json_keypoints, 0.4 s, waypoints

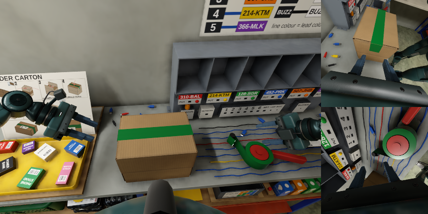R 475 -393 163, 47 42 -78, -73 -31 -61, 52. L 441 233 224, 6 -76 -65, -100 -8 1, 50. Base. Head 0 44. Camera 111 0 656, 72 0 -70, 0 -100 0
{"right": {"points": [418.8, -442.9, 256.2, 501.2, -381.6, 184.6, 448.4, -403.6, 141.0]}, "left": {"points": [434.1, 324.0, 301.7, 406.6, 230.0, 224.1, 476.0, 235.9, 223.6]}, "base": [0.0, 0.0, 0.000], "head": [-0.001, 0.769]}

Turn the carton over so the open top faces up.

{"right": {"points": [420.6, -413.9, 245.9, 490.6, -315.2, 213.5, 467.4, -345.1, 152.3]}, "left": {"points": [434.2, 323.2, 295.0, 406.7, 227.2, 219.9, 476.1, 233.1, 219.2]}, "base": [0.0, -0.1, 0.000]}
